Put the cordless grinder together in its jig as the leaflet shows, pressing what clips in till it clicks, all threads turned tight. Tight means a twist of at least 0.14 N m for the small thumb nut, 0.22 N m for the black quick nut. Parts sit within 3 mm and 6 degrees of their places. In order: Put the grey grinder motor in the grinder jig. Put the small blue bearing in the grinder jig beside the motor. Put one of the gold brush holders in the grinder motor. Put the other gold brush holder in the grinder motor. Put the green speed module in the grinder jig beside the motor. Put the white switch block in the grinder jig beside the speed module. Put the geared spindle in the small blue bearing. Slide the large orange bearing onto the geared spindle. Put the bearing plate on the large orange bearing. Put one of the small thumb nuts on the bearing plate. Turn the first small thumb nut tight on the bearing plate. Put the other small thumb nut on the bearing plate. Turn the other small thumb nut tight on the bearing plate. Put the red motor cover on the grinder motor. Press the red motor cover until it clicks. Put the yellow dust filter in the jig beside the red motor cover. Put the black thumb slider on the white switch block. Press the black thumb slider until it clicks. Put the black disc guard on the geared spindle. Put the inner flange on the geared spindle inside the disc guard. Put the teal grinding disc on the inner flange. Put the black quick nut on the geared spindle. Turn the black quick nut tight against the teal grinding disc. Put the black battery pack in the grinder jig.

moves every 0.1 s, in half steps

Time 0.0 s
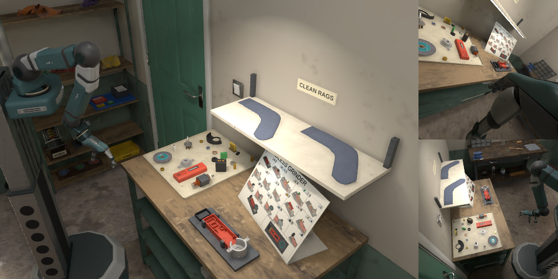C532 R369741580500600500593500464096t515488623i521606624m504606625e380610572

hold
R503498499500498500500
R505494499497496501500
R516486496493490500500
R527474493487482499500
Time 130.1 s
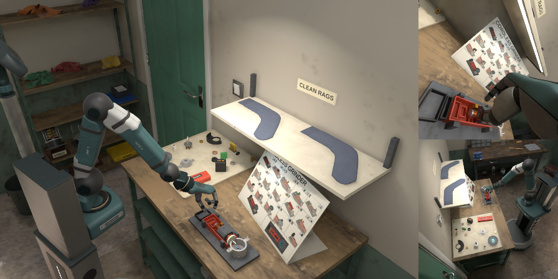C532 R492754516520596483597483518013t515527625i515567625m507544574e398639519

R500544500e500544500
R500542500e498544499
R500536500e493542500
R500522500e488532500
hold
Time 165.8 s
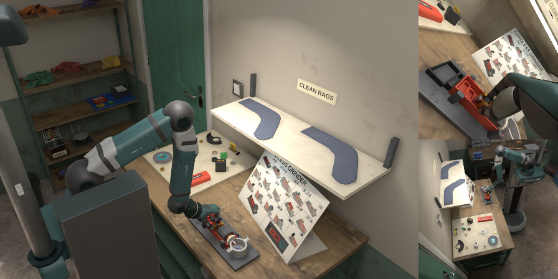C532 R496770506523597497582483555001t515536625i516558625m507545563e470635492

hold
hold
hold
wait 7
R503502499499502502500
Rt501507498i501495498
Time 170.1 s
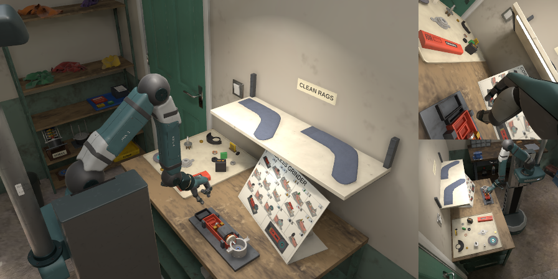C532 R486749528529596496558486580015t515525625i515568625m506544574e450614500

R454454587494464491500
R454454587494464491500
R453452589494464491500
R453452589494466491500
R452452590495466490500
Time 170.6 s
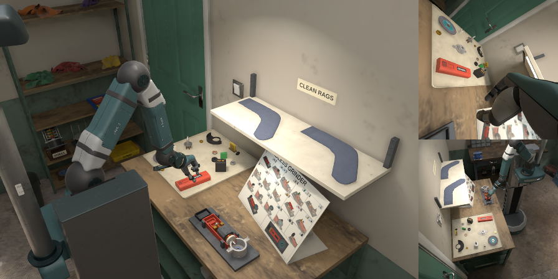C532 R475737550538593500529488595015t515525625i515568625m506544574e435605503

R452452590495466490500
R452452590495468490500
R450452589495468490500
R451452588496468488500
R451454588496470488500
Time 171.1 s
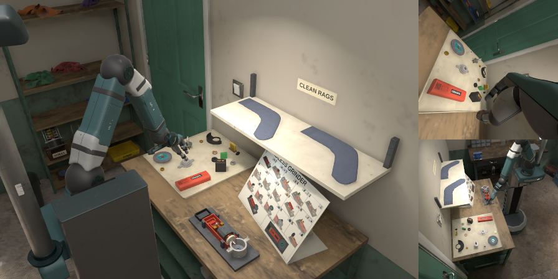C532 R464724573546588507500492600015t515525625i515568625m506544574e424601504

R453454589496472488500
R452452590497472489500
R451452588497472489500
R453454586497474489500
R457458579497476489500
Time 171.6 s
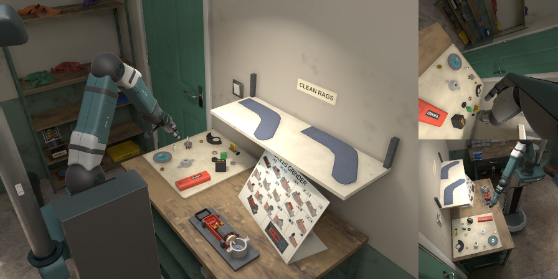C532 R454712595552584516475497597015t515525625i515568625m506544574e416600506

R463464569499480490500
R472474546500486493500
R483486525
R492494509501496498500
hold
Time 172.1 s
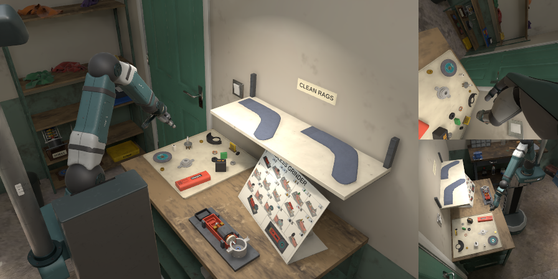C532 R448706606555581521465500594015t515525625i515568625m506544574e414601508

R499500502500500500500
hold
hold
B501500500
B508500499
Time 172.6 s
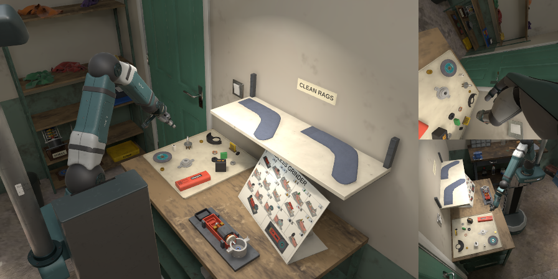C532 R448706606555581521465500594015t515525625i515568625m506544574e414601508

B517500498
B520500498
B513500498
R501498498 B504500491
B500500475
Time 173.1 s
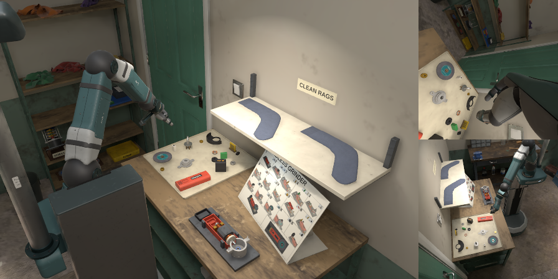C532 R446707612555581520466500594015t515525625i515568625m506544574e411601514

R505498496 B499500455
B500500441
R501502503 B500500435
B500500437
B500500447
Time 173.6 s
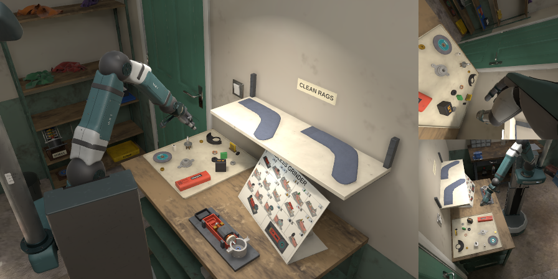C532 R477706599558581509485500599015t515525625i515568625m506544574e422601511

B500500463
R496500502 B500500482
hold
R498500499
R500500500
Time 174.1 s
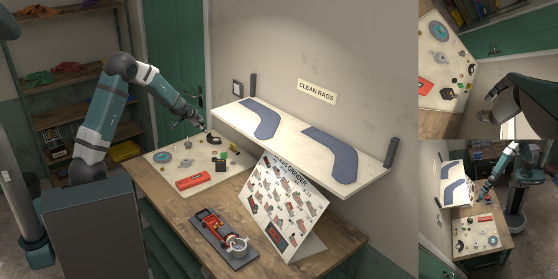C532 R486706594558581505491500600015t515525625i515568625m506544574e426601509

hold
hold
hold
hold
R500504500
R500512500e500512500
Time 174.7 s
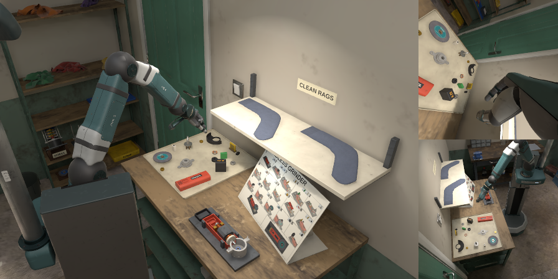C532 R486707594558581505491500600015t515525625i515568625m506544574e426601510

R500522500e498524499
R500532500e498534499
R500540500e500540500
R500550500e501546503
R500556500e504550505
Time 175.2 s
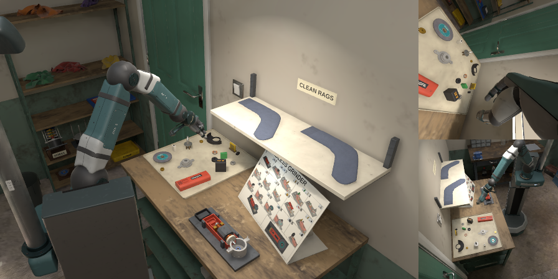C532 R486714594558581505491500600015t515525625i515568625m506544574e427610510

R500552500e502548504
R500544500e500544500
R500542500e498544499
R500546500e500546500
R500544500e500546500
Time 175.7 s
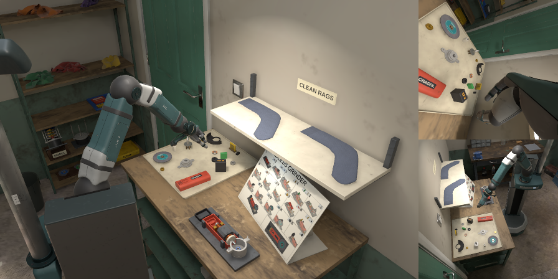C532 R486728594559581505491500600015t515525625i515568625m506544574e427622510

R500544500e500544500
R498542499e500542500
R498542499e500542500
R500544500e500544500
R500546500e500546500
